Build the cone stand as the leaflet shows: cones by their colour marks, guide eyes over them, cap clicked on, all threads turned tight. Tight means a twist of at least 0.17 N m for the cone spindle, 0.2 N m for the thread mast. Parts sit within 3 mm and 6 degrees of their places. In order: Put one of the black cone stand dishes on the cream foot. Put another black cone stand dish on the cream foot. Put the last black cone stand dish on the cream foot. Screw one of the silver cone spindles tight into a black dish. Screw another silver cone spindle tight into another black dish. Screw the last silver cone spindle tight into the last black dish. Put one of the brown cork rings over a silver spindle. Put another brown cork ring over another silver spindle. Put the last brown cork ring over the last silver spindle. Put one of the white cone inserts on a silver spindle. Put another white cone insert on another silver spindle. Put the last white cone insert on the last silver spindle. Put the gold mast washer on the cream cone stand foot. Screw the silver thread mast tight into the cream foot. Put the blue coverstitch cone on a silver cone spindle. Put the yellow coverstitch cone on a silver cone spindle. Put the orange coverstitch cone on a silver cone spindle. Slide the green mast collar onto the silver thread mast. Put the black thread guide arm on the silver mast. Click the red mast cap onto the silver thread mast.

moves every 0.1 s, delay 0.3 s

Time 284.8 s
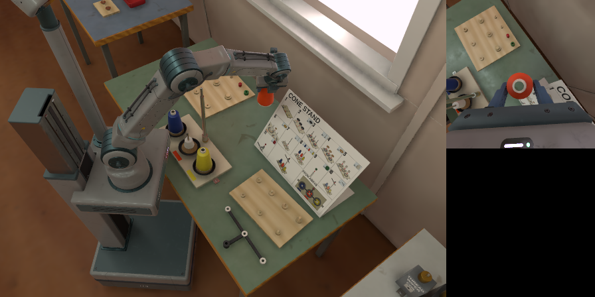C555 R542743484495590543599499512053e473659423

R464506458500487501500
R458507464499487500500
R453507469499487500500
R449507477500487500500
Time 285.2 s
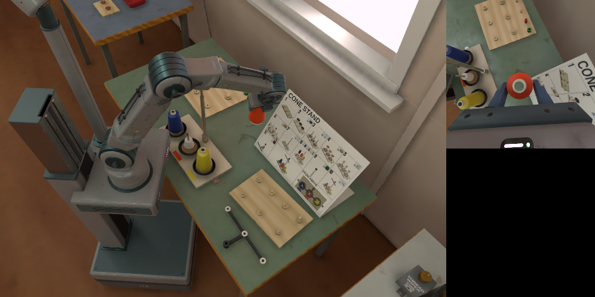C555 R532746464487590542595500530053e467654412

R446507484500487501500
R444506493499487501500
R444505500499487500500
R444505507500487500500
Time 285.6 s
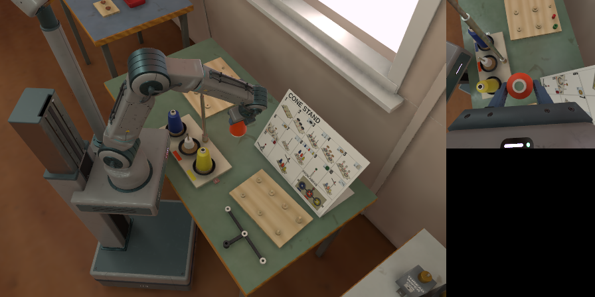C555 R512748452480590539588499548053e455647408

R445505512500487501500
R446506516500487501500
R449508517500488500500
R455510514500489500500
